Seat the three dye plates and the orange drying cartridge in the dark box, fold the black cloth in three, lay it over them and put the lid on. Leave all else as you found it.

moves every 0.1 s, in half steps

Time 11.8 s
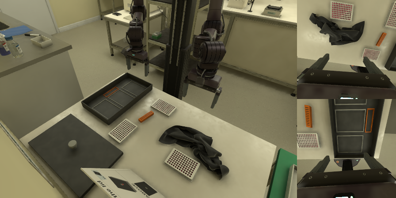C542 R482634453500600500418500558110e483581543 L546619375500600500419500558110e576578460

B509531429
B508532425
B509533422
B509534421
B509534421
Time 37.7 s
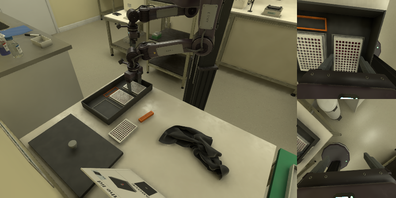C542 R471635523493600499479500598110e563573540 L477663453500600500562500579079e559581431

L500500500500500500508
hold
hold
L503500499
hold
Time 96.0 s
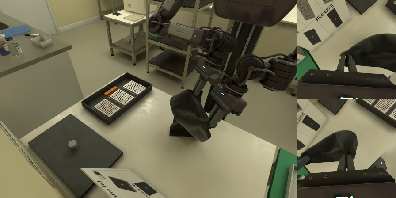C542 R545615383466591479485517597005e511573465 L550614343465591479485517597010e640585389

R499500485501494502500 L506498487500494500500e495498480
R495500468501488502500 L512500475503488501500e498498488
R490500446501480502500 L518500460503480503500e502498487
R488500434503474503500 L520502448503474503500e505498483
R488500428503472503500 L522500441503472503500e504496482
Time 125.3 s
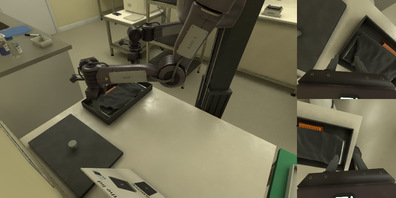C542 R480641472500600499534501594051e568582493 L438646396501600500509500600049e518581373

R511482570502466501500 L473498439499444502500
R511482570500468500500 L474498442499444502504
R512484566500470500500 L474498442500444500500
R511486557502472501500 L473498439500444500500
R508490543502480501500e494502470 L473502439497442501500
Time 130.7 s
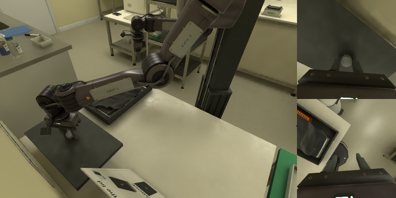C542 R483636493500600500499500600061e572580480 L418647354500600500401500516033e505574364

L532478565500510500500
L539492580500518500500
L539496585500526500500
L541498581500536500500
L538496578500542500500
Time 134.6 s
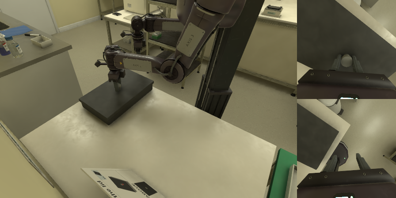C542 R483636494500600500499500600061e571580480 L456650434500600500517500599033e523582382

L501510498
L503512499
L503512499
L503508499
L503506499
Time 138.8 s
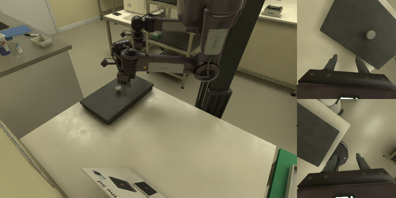C542 R483636494500600500499500600061e571580480 L472633410500600500513500599058e552585388

hold
hold
hold
hold
hold
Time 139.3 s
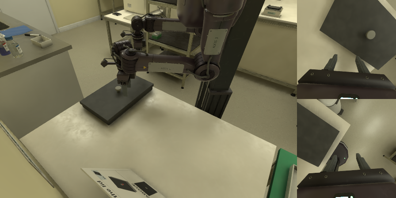C542 R483636494500600500499500600061e571580480 L472633410500600500513500599058e552585388

done
